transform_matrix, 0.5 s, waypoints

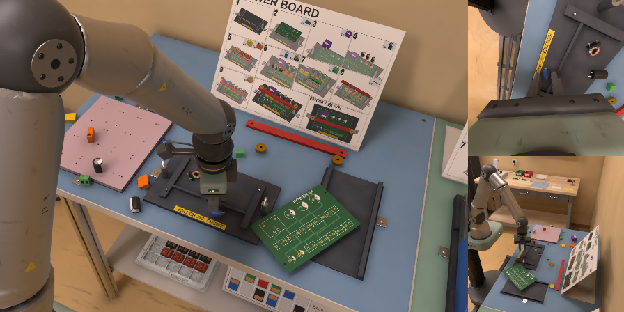R 433 -102 46, -3 -3 -100, 90 44 -4, 21. Base. Camera -12 -298 760, 61 22 -76, 40 -92 6
matrix: -0.438 0.899 -0.030 0.433 0.899 0.437 -0.033 -0.102 -0.017 -0.042 -0.999 0.046; gripper: 0.021
base: 0.000 0.000 0.000

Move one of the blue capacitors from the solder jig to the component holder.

matrix: -0.441 0.897 -0.029 0.432 0.897 0.441 -0.028 -0.103 -0.012 -0.038 -0.999 0.015
